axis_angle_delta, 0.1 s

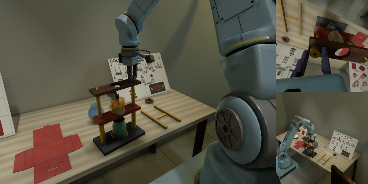R 516 -9 275, 0 0 -100, -55 84 0, 35. Camera -17 282 477, 78 -48 -40, -52 -85 -1

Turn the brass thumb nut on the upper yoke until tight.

position: -0.5 -0.6 0.0; rotation: 0.00 0.00 1.00 27.0
